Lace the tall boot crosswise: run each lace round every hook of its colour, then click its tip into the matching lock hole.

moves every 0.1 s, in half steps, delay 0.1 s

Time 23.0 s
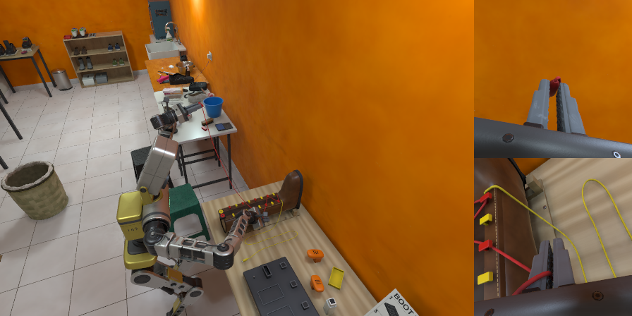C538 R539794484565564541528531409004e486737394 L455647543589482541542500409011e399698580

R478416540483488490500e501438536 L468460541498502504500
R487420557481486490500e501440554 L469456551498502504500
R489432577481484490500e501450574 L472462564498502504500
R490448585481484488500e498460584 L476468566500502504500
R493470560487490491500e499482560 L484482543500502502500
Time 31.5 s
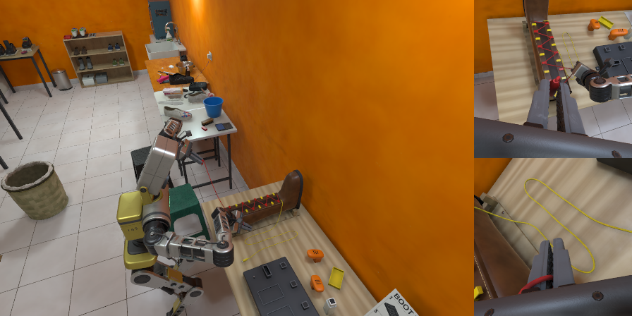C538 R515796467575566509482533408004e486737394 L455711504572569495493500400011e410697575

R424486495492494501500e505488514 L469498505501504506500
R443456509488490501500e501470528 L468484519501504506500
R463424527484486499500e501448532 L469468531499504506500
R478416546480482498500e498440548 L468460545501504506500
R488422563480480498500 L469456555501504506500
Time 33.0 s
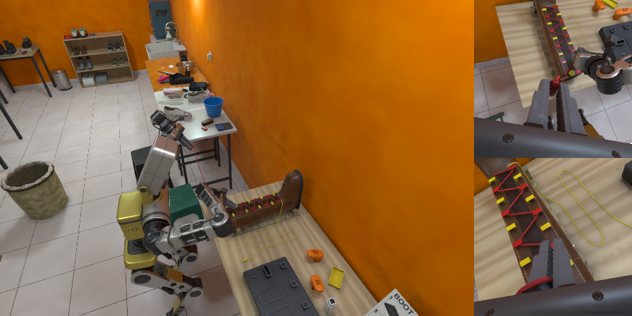C538 R498771488574567508505507400003e485720421 L441699524565576491486500401011e398705584

R479500603474474498500 L483510577499504506500e451542528
R479516597474474498500 L484520567e457546526
R478534586474474498500 L489532557502502504500
R475548578476476498500 L487544553501504506500
R476564568478478498500 L486550543501504506500
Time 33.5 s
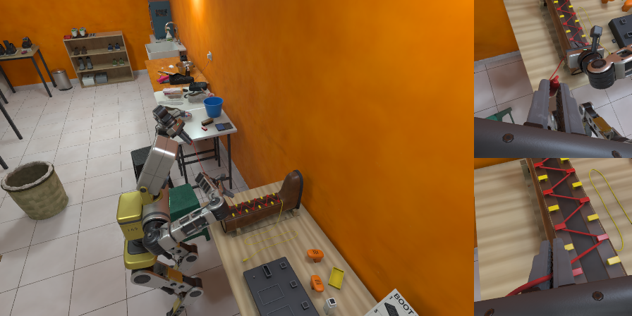C538 R493776512573568508527482406004e478722445 L438704542561579489482500402011e387718591

R477576554480480498500 L485550531501502506500
R479580534486484499500 L482550516501502506500
R475574514490488499500 L481546506502504504500
R457548492494492501500e490514517 L482536496502504504500
R436522474 L481528486500502504500
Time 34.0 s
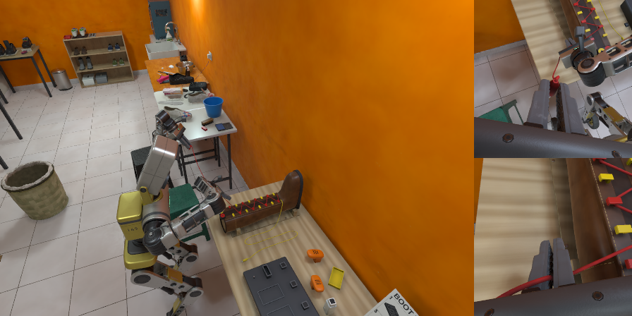C538 R487795521573568509540468414004e474731456 L433717548557582488479500402011e379729594

R431502460502502502500 L482516478500502504500
R438486452506508503500 L484504474502504504500
R460454454510512503500 L489494471502504504500
R486422459514514503500 L491486469500502504500
R510414457518518504500 L495478469500502504500
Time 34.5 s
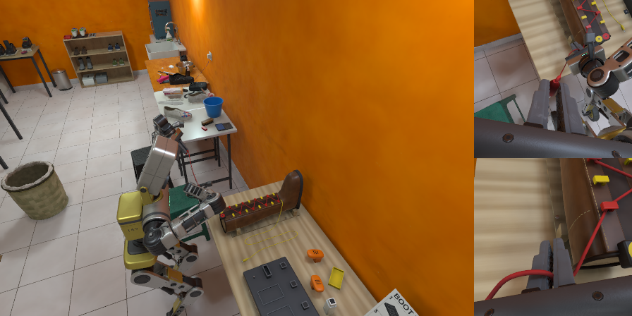C538 R474790510572569509536474411004e476725450 L429719541553584487477500403011e382725593

R527420450518520504500e514438435 L501476472
R540434437518520506500e516438417 L517482469500498500500
R551452424515518507500 L535492463500494496500e527462488
R554476414513512507500 L556498453498490496500e536458483
R552492412511506507500 L565504444499486494500
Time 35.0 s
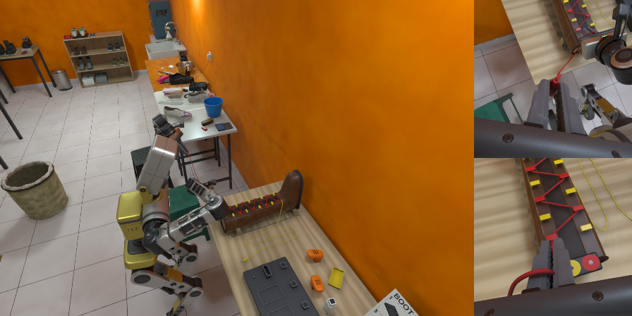C538 R485772493570571509522491403003e482715425 L434715532553584489479500402011e391714590

R546506414511500507500 L572514438499482490500
R540520415511496511500 L576524439499480488500
R535538419511494517500 L578532439497478484500
R533550425510492521500 L578542437498478480500
R528556438512488523500 L576552439500478478500e561458451
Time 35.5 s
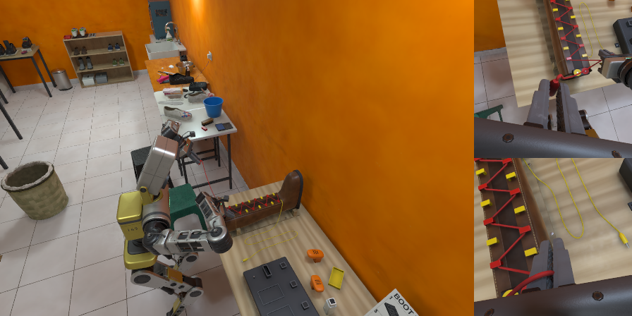C538 R496778470561577518524504403004e482724389 L455721515563577499498500400011e408702581

R524554452514486523500 L569558442502478478500
R521546464514490523500 L559566445502480476500
R519534472514494525500 L549576448502482476500
R516524475516494524500 L539582451502486478500
R518516474518494522500 L531584451502490480500
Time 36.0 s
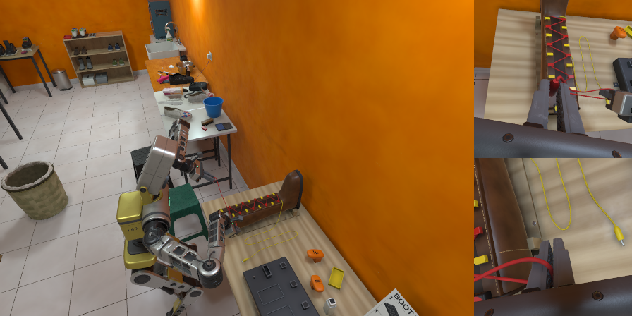C538 R502790460540585534529523407004e473735368 L472740500577563513517500401011e428694561

R518510474518494518500 L524586452503492484500
R518506478517494514532 L520582454503494486500e569512400
R511500487513496509500 L514570461501498488500e552516414
R502490496510496505500 L508558473501500492500
R496470496504494502500 L509560485500500496500
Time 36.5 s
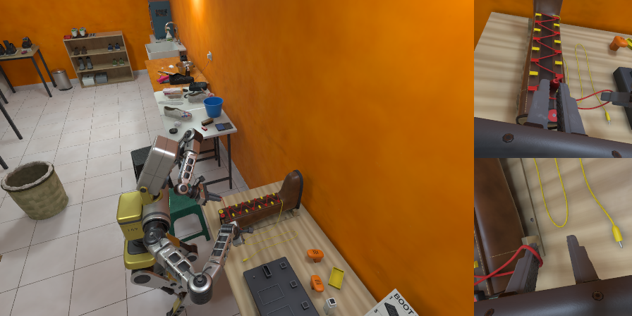C538 R506792454527583548529540413036e467738360 L477762487584551519522500402011e445697536

R493450487498492502500 L513564491
R496440480490494503500 L509552495
R500442476484496505500 L502534498
R499464486488496503500 L500518500
hold
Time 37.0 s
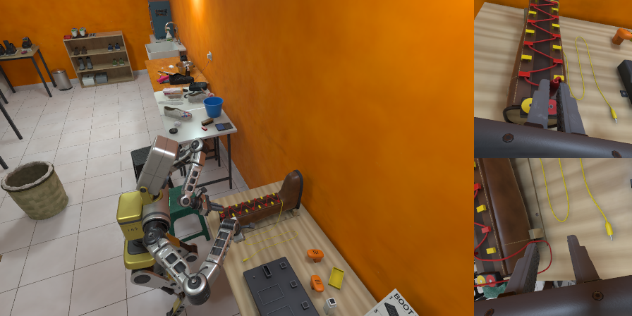C538 R505778450523587544533535412036e465733359 L479775486584550519522500402011e452705530

R500500500
hold
hold
L501508492
L501516486e506506476
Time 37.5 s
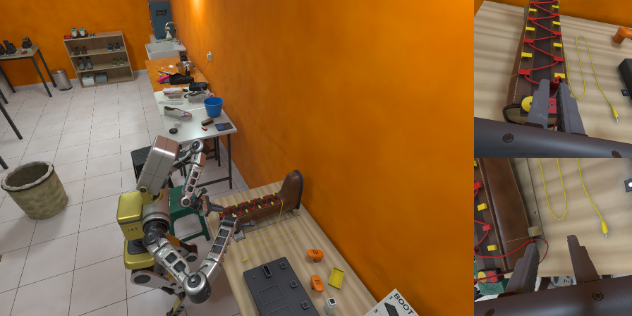C538 R505778450522588543533534412036e465733359 L480775485584550519522500402011e452705529

L501518490
L500514496
L500514500
L500512500
hold
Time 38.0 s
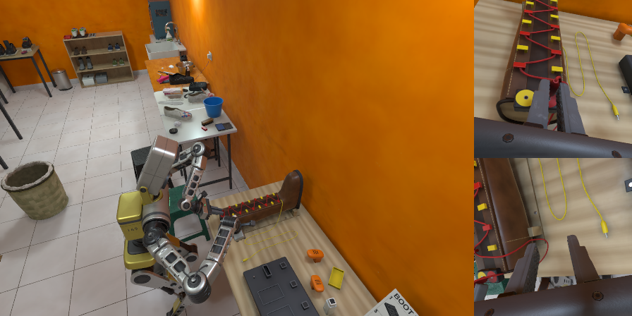C538 R505778450522588543533534412036e465733359 L480779484585549519522500403011e453707526

hold
hold
L500500500
L500492500
hold
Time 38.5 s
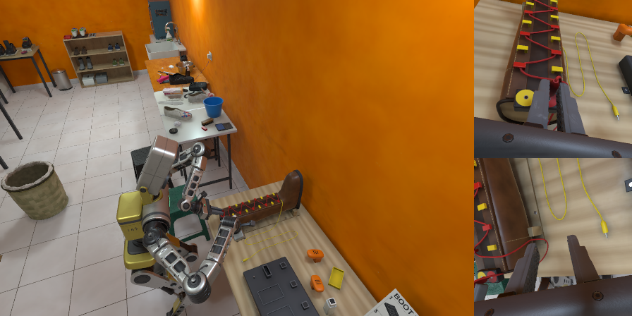C538 R505778450522588543533535412036e465733359 L480778484584550519522500402011e453707527

L500498502
L502504500
L502508500
L500512500
L500510500
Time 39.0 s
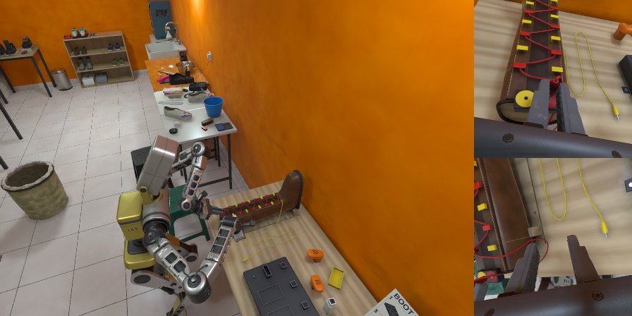C538 R505778450522587543533535412036e465733359 L480779484585549519522500403011e453707526

L500512500
hold
hold
L500502500
L500494500
L502492500
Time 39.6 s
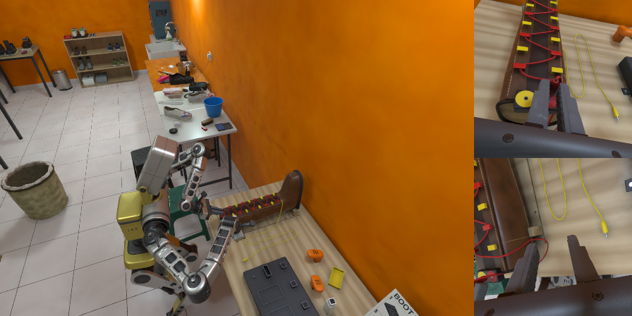C538 R505778450522588543533535412036e465733359 L480779484585550519522500402011e453707527

L504496502
L502504502
L500508500
L500510500
L500510500
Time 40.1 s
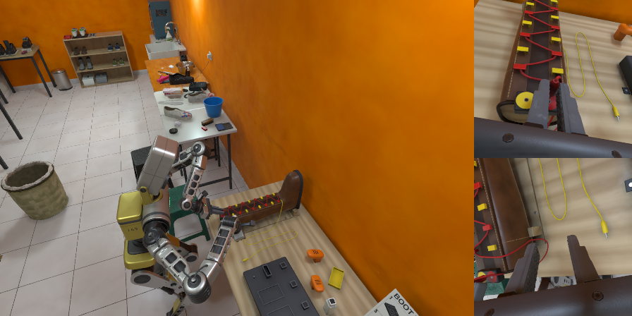C538 R505778450522588543533535412036e465733359 L480779484584550519522500402011e453707527

L500512500
hold
hold
L500502500
L500494500
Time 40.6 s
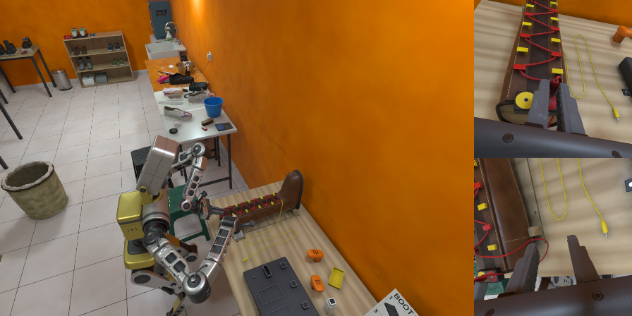C538 R505778450522588543533535412036e465733359 L480779484585549519522500402011e453707527

L496492498
L492496497
L494504497e499496488
L498508498
L500510500
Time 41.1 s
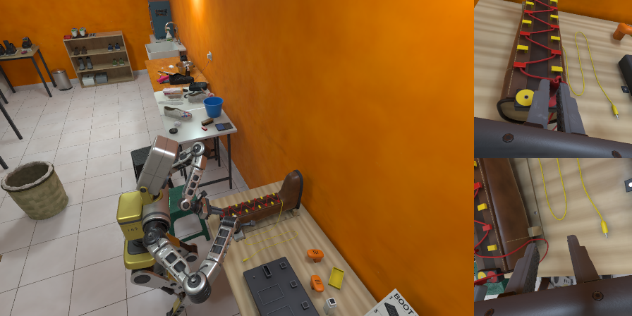C538 R505778450522588543533535412036e465733359 L479779483584550519522500402011e453707526

L500512502
hold
hold
L500512500
L500518500
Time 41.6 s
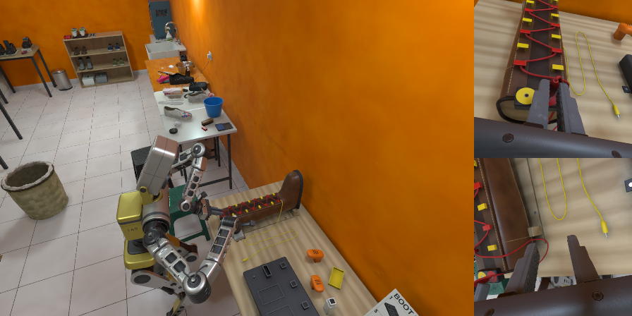C538 R505778450522587543534535412036e465733359 L479780484585549519522500403011e454708525

L500522500
L500524500
L500526500
L498528500
L498526500
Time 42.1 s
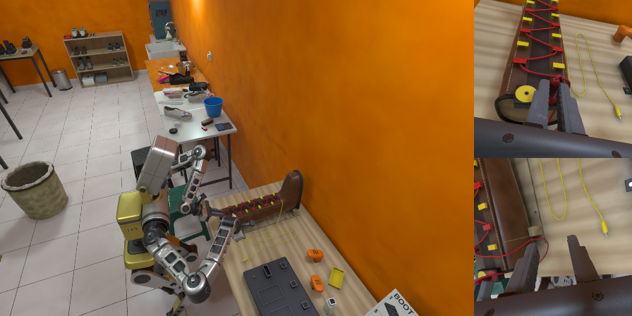C538 R505778450522587543534534412036e465733359 L480782484586547520523500403011e455710523

hold
hold
L498510500
L498500500
L498498500
hold
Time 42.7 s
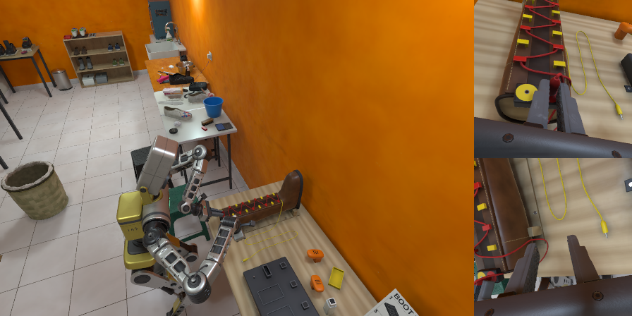C538 R505778450522588543533535412036e465733359 L479783484585550519522500402011e454709525

hold
hold
L498498500500500500510
L498498500500500500507
hold
hold
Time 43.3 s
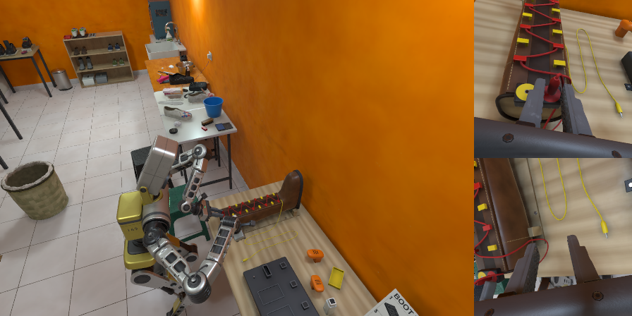C538 R505778450522587543533535412036e465733359 L479782484584550519522500402018e454709525

hold
hold
L504488500
L508468503
L506460503
L502466500
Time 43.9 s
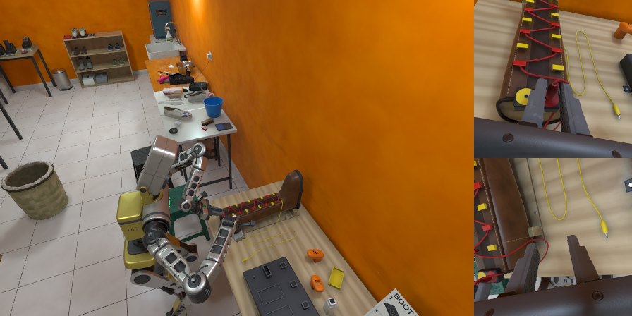C538 R505778450522588543533535412036e465733359 L480778484584550519522500402018e452706528

L502480500e490482505
L502492500e494490499
L500498500
hold
hold
